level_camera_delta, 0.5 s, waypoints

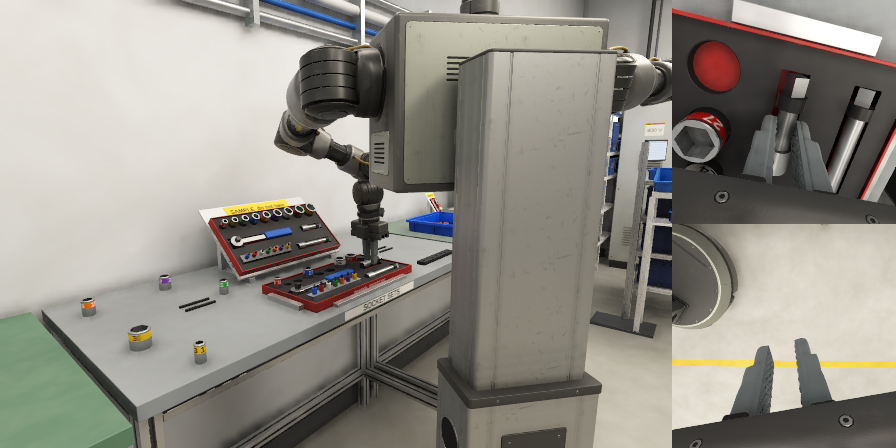R 610 194 1156, 0 100 0, 49 0 87, 21. L 101 336 1198, 4 100 4, 73 0 -68, 15. Base. Camera 1255, 0 18 98, 100 2 0

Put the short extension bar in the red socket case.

R500500500 L500506500496500504492
